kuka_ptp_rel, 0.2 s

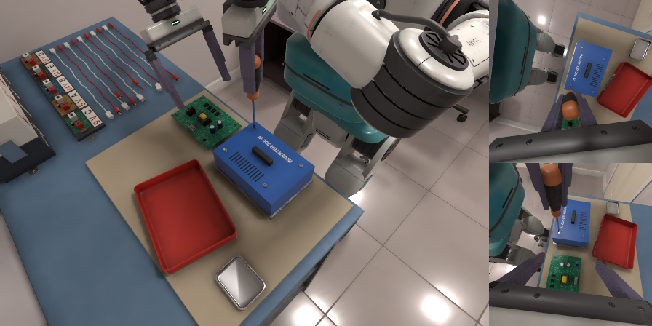R joints 86 71 -75 126 113 -76 -35, 352 -169 172, 0 50 -87, 100 0 -1, 128. L joints 104 3 -75 103 108 -102 -142, 298 -51 231, -1 0 -100, 91 42 -1, 29. Torso joints 318. Base. Camera 615 302 614, -35 -45 -82, -74 67 -5

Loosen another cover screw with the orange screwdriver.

R: PTP_REL {A1 -0.02, A2 0.03, A3 -0.01, A4 -0.04, A5 0.02, A6 0.01, A7 -0.07}
L: PTP_REL {A1 0.81, A2 0.33, A3 -1.64, A4 0.36, A5 0.39, A6 1.77, A7 8.70}
L: GRIP(0.1)
